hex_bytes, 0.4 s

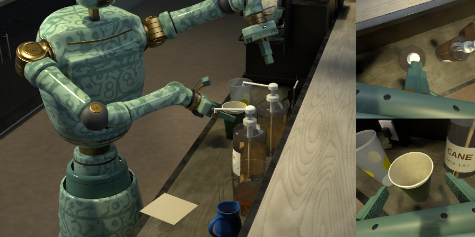R 133 858 1913, 82 49 30, 34 1 -94, 110. L 273 642 1830, 27 89 -36, -79 -1 -61, 0. Camera 964, -1 42 91, 100 4 0

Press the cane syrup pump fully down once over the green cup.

7D57E8A0984F7F77DF358800800800800800800FFF
